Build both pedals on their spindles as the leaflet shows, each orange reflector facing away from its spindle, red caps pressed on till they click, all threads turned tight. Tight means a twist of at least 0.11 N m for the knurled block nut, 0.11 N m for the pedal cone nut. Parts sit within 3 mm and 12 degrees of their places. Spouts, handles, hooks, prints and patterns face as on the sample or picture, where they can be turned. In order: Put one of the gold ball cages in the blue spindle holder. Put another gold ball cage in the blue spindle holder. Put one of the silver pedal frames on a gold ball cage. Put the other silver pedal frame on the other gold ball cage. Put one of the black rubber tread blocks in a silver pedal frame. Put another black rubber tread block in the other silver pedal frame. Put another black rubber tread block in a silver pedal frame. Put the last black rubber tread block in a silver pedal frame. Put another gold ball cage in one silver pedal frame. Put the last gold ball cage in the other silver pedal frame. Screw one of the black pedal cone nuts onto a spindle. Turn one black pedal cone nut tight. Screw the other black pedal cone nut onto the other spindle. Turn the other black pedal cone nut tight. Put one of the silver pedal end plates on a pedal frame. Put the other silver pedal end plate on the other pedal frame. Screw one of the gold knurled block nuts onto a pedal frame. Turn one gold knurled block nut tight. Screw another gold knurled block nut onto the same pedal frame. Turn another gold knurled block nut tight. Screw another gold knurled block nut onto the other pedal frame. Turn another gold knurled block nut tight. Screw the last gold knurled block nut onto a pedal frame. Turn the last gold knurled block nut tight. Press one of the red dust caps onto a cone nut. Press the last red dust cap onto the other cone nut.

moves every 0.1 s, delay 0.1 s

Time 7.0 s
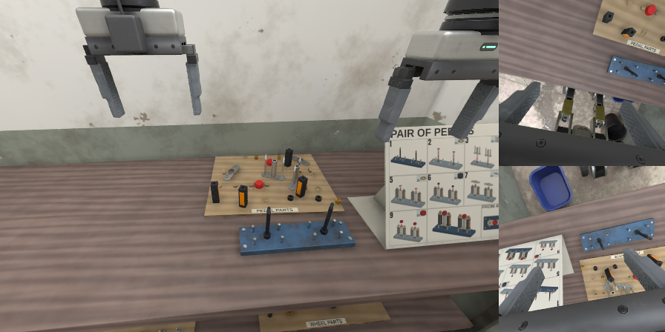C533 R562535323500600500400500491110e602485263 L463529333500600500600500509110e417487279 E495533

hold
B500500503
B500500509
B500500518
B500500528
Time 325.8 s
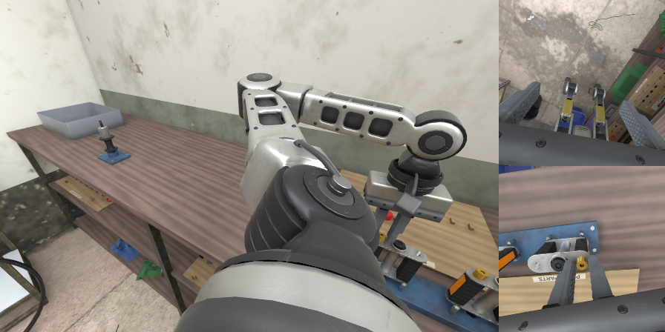C531 R567582318500600500405500532020e505523355 L393527229500600500527500596110e428485167 E426532

R500500500500446500500
R500500500500446500500
R500500500500446500500
R500500500500446500500e500501500
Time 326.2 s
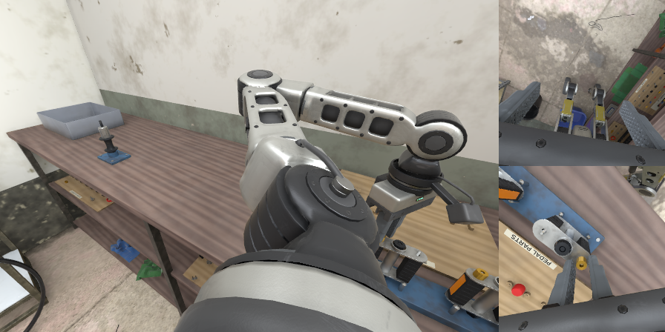C531 R567582318500600500417500444020e505521355 L393527229500600500527500596110e428485167 E426532

R500500500500446500500
R500500500500446500500
R500500500500446500500
R500500500500446500500
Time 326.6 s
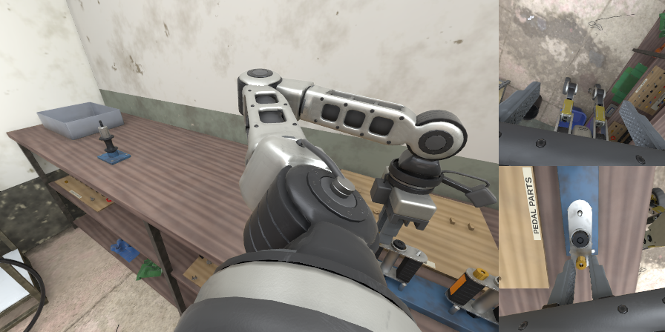C531 R567582318500600500485500401020e505520355 L393527229500600500527500596110e428484167 E426532

R500500500500446500500
R500500500500446500500
R500500500500446500500
R500500500500446501500
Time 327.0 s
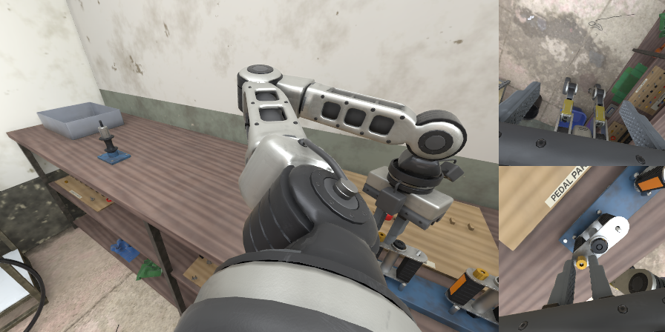C531 R567582318500600500554500416020e505519355 L393527229500600500527500596110e428484167 E426532

R500500500500446501500
R500500500500446500500
R500500500500446500500
R500500500500446500500
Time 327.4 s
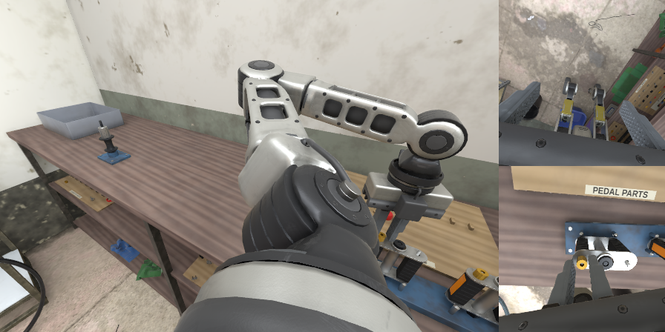C531 R567582318500600499600500493020e505517354 L393527229500600500527500596110e428485167 E426532

R500500500501450500500
R500500500500469500500
R500500500500489500500
hold
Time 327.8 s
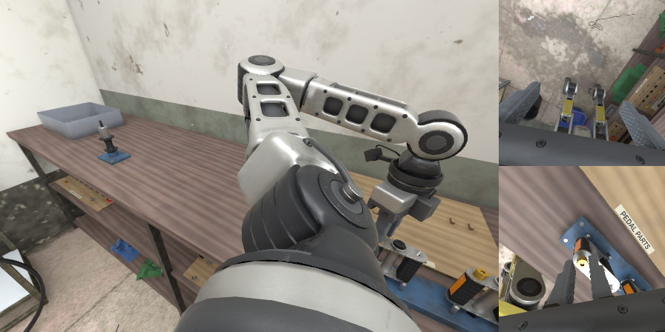C531 R567582318500600500588500548020e505515354 L393527229500600500527500596110e428485167 E426532

R500500500500500500488
hold
hold
hold
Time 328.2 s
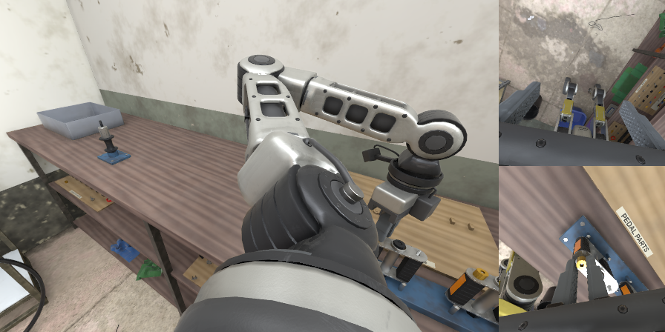C531 R567582318500600500587500550014e505515354 L393527229500600500527500596110e428485167 E426532

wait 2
R500500500500523500500e501506501
R500500500500546500500
R500500500500553500500
R500500500500554500500
